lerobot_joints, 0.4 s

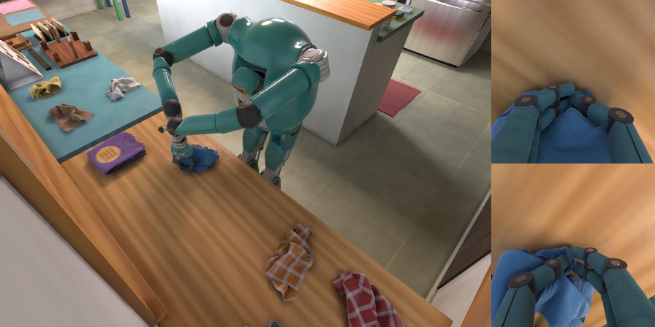R joints 70 43 -74 95 -107 79 21, 442 -116 802, 0 1 -100, -70 -71 -1, 0, tips 0 -12 145, 12 4 146, -12 4 146. L joints 88 19 -92 64 -89 68 9, 496 -14 799, 1 0 -100, 58 -81 1, 0, tips 0 4 142, 12 -6 145, -12 -6 144. Torso joints 486. Base. Camera 884 777 1761, -46 -49 -74, -72 69 0
{"right_j1.pos": 69.9, "right_j2.pos": 42.6, "right_j3.pos": -74.1, "right_j4.pos": 94.7, "right_j5.pos": -106.7, "right_j6.pos": 78.9, "right_j7.pos": 21.0, "right_grip.pos": 0, "right_thumb_x.pos": 0.0, "right_thumb_y.pos": -12.2, "right_thumb_z.pos": 144.7, "right_index_x.pos": 11.5, "right_index_y.pos": 3.7, "right_index_z.pos": 146.2, "right_middle_x.pos": -11.5, "right_middle_y.pos": 3.5, "right_middle_z.pos": 146.4, "left_j1.pos": 88.1, "left_j2.pos": 18.6, "left_j3.pos": -92.1, "left_j4.pos": 63.7, "left_j5.pos": -89.2, "left_j6.pos": 68.5, "left_j7.pos": 8.7, "left_grip.pos": 0, "left_thumb_x.pos": 0.0, "left_thumb_y.pos": 4.2, "left_thumb_z.pos": 141.8, "left_index_x.pos": 11.5, "left_index_y.pos": -6.3, "left_index_z.pos": 144.7, "left_middle_x.pos": -11.5, "left_middle_y.pos": -6.4, "left_middle_z.pos": 143.9, "t1.pos": 486.3, "forward.pos": 0.0, "left.pos": 0.0, "turn_left.pos": 0.0}

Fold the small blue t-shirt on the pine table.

{"right_j1.pos": 70.6, "right_j2.pos": 46.1, "right_j3.pos": -70.6, "right_j4.pos": 97.0, "right_j5.pos": -102.7, "right_j6.pos": 79.6, "right_j7.pos": 22.7, "right_grip.pos": 0, "right_thumb_x.pos": 0.0, "right_thumb_y.pos": 16.5, "right_thumb_z.pos": 127.9, "right_index_x.pos": 11.5, "right_index_y.pos": -18.1, "right_index_z.pos": 133.5, "right_middle_x.pos": -11.5, "right_middle_y.pos": -19.2, "right_middle_z.pos": 133.0, "left_j1.pos": 89.9, "left_j2.pos": 24.2, "left_j3.pos": -89.9, "left_j4.pos": 70.6, "left_j5.pos": -87.9, "left_j6.pos": 68.5, "left_j7.pos": 14.8, "left_grip.pos": 0, "left_thumb_x.pos": 0.0, "left_thumb_y.pos": -16.7, "left_thumb_z.pos": 128.8, "left_index_x.pos": 11.5, "left_index_y.pos": 11.4, "left_index_z.pos": 135.6, "left_middle_x.pos": -11.5, "left_middle_y.pos": 11.3, "left_middle_z.pos": 135.7, "t1.pos": 486.3, "forward.pos": 0.0, "left.pos": 0.0, "turn_left.pos": 0.0}
